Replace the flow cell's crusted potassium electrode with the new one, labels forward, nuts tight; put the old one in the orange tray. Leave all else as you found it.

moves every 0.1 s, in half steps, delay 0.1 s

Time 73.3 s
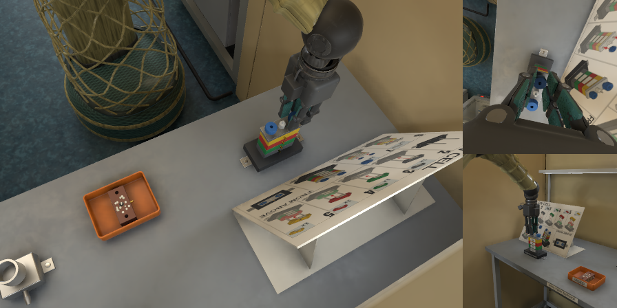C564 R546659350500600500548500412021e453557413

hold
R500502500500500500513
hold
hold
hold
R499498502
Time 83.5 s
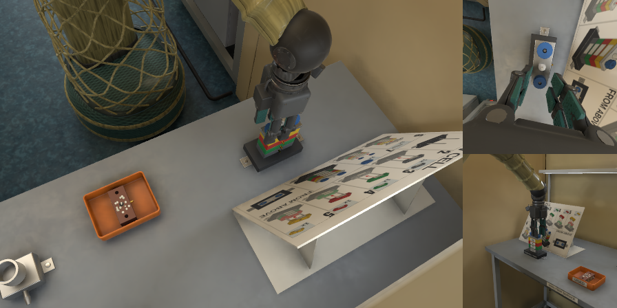C564 R534659343500600500534500406038e448552412

R527500516500480500500
R536500519500474500500
R539500521500472500500
R537500521500472500500
R529500515500478500500
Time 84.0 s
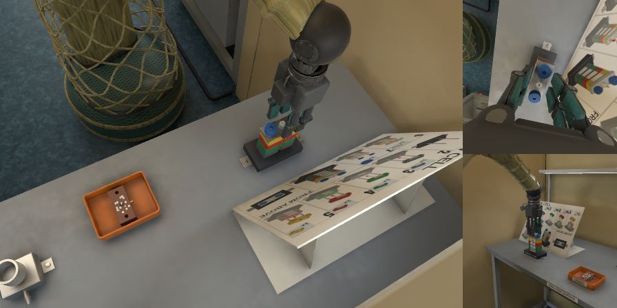C564 R543659348500600500553500415038e450555411

R522500511500486500500
R512498505499492498500
hold
hold
R499500502500500500474
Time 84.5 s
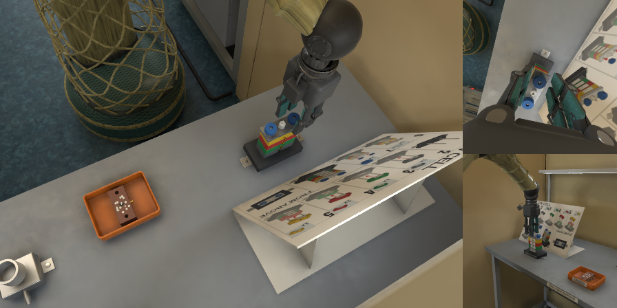C564 R546659350500600500561500421038e452557411

hold
hold
hold
R500498500500504500500
R500498500500518500500
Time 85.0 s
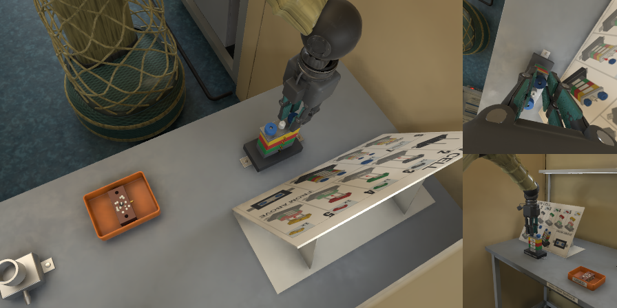C564 R547659350500600500561500421021e452557411

R500498500500534500500
R500500500500544500500
R501500502500542500500
R500498500500526500500
hold
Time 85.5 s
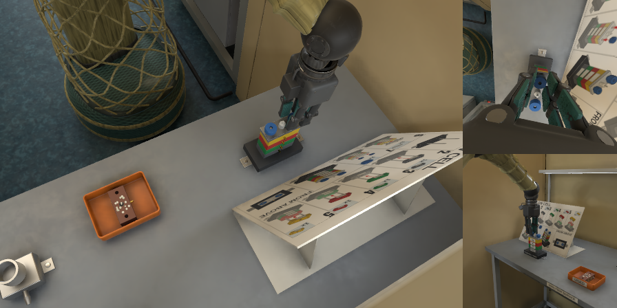C564 R546659350500600500535500406021e454557414

hold
R500498500500502500525
hold
R501500502
hold
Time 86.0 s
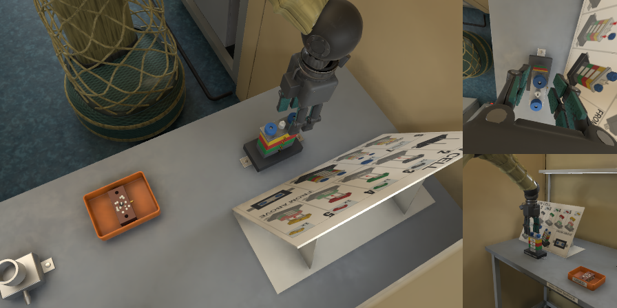C564 R546659350500600500533500406046e454557414

R500498500
R498488501
R498476501
R499454502
R498434507
R491420519
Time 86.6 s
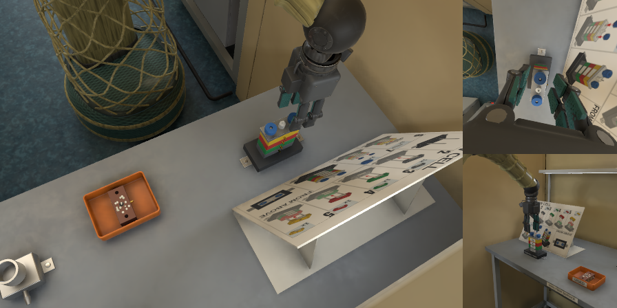C564 R546654350500600500533500406046e453555415

R482420534e477448539
R474436548e474444548
R471456553e471448545
R476476544
R484486527
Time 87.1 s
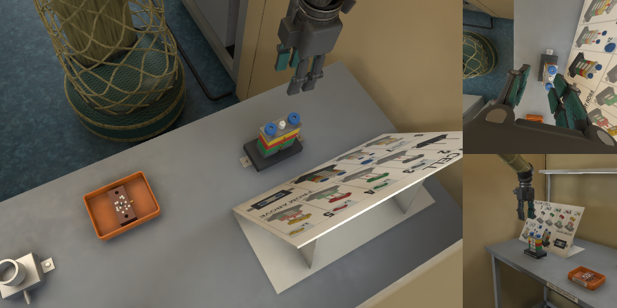C564 R541636360500600500533500406046e446542425

hold
R499498502
R500500500
hold
hold
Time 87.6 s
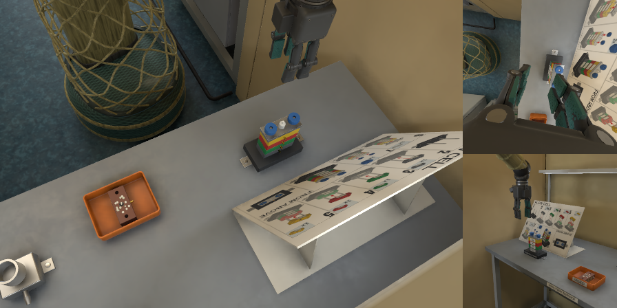C564 R539634363500600500533500406046e444539428

hold
hold
hold
hold
hold
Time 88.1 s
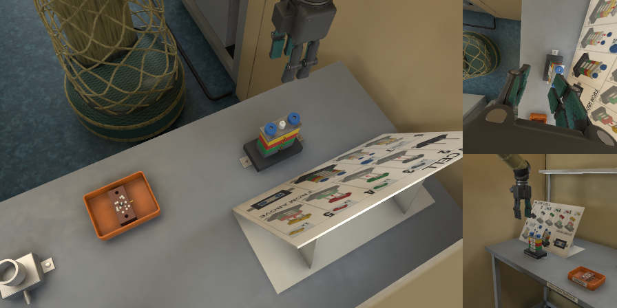C564 R539634363500600500533500406046e444539428

hold
hold
hold
hold
hold
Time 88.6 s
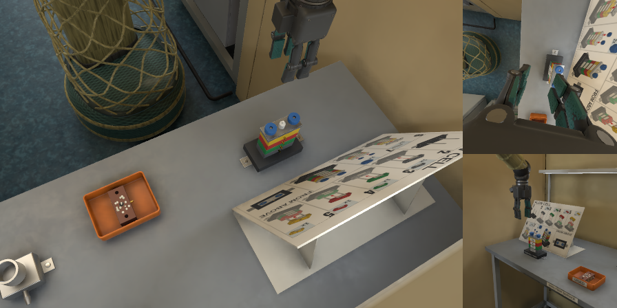C564 R539634363500600500533500406046e444539428

done
